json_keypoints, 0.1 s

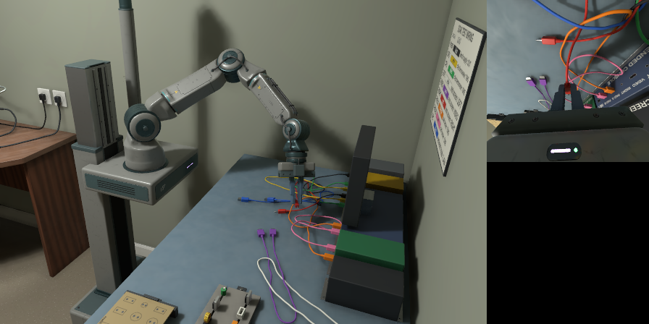R 642 -30 89, 18 -40 -90, 90 43 -1, 11. Base. Camera 838 -1073 710, -31 85 -43, 93 36 3
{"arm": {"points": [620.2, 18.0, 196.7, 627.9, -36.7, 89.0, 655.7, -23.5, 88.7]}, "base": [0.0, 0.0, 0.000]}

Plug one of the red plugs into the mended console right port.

{"arm": {"points": [621.6, 13.5, 197.0, 650.3, -33.4, 89.9, 665.2, -20.0, 89.9]}}
